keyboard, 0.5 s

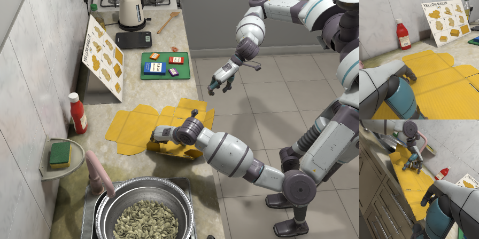R 204 1137 1317, -18 98 -1, -84 -15 -52, 32, tips 24 22 137, 24 95 139, 9 54 93. L -36 1189 1047, 8 93 36, 98 0 -21, 86, tips 21 14 152, 22 -130 153, 9 -54 92. Base. Camera 2112, 1 71 70, 100 -1 0

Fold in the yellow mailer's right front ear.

L> d18 f11 w12 q3
